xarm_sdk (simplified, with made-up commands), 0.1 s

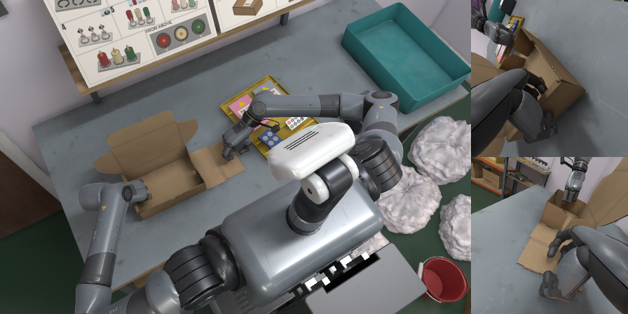R 433 -92 21, -23 14 -96, 8 99 12, 13, tips 17 26 107, 26 67 109, 6 44 75, -13 40 67. L 448 276 34, 27 13 -95, 5 99 15, 4, tips 17 -32 108, 25 -55 106, 6 -49 68, -14 -43 56. Base. Camera -56 227 1189, 37 -24 -90, -50 -87 3
right.set_servo_cartesian([432.6, -92.5, 20.8, 172.9, -13.6, 176.9])
right.set_gripper_position(118)
right.move_thumb(17.5, 25.6, 107.3)
right.move_index(25.8, 67.0, 108.6)
right.move_middle(5.6, 43.8, 75.2)
right.move_ring(-13.1, 39.9, 66.5)
left.set_servo_cartesian([448.3, 275.7, 34.5, 171.3, 15.3, 174.9])
left.set_gripper_position(33)
left.move_thumb(17.2, -31.7, 107.5)
left.move_index(24.8, -55.1, 105.8)
left.move_middle(5.6, -48.8, 68.0)
left.move_ring(-13.6, -43.1, 56.0)
base.move(0.0, 0.0, 0.0)

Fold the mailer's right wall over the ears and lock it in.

right.set_servo_cartesian([432.0, -94.2, 8.1, 173.5, -12.3, 179.1])
right.set_gripper_position(119)
right.move_thumb(17.3, 25.7, 107.2)
right.move_index(25.7, 66.7, 108.7)
right.move_middle(5.6, 43.9, 75.0)
right.move_ring(-13.1, 40.3, 66.0)
left.set_servo_cartesian([447.7, 276.5, 30.2, 171.5, 15.4, 174.9])
left.set_gripper_position(0)
left.move_thumb(19.3, -44.2, 103.3)
left.move_index(24.7, -50.8, 104.0)
left.move_middle(5.6, -48.3, 67.8)
left.move_ring(-13.6, -43.1, 56.1)
